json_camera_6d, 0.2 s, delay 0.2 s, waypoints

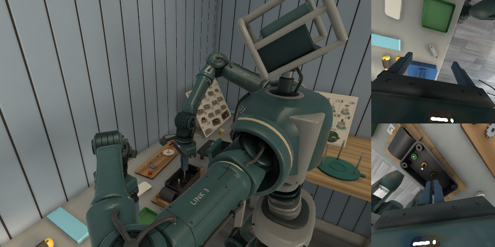R -5 179 888, -1 91 42, -47 -38 80, 7. L -178 237 584, 0 90 43, 85 23 -48, 99. Base. Camera 1494, 1 -90 -43
{"right": {"position": [-0.005, 0.179, 0.888], "rotation": [-0.885, 0.191, -0.425, -0.466, -0.377, 0.800], "gripper": 0.007}, "left": {"position": [-0.178, 0.237, 0.584], "rotation": [0.532, -0.362, 0.765, 0.846, 0.231, -0.480], "gripper": 0.099}, "base": [0.000, 0.000, 0.000]}

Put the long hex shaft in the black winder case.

{"right": {"position": [-0.006, 0.180, 0.890], "rotation": [-0.626, 0.327, -0.708, -0.780, -0.270, 0.565], "gripper": 0.000}, "left": {"position": [-0.178, 0.236, 0.584], "rotation": [0.539, -0.353, 0.764, 0.842, 0.233, -0.487], "gripper": 0.099}, "base": [0.000, 0.000, 0.000]}
